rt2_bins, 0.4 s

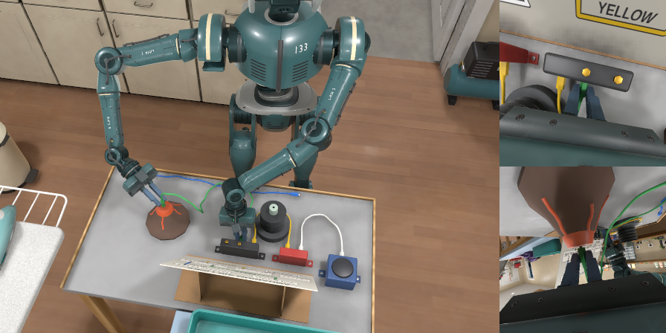R 424 -372 122, 55 72 -43, -80 61 -1, 14. L 505 -104 41, 25 11 -96, -12 -98 -14, 14. Base. Camera 1208 -28 1393, -59 -4 -80, -5 100 -1

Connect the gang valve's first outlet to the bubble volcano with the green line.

0 128 128 122 128 128 128 255 132 127 128 128 128 128 255 128 128 128
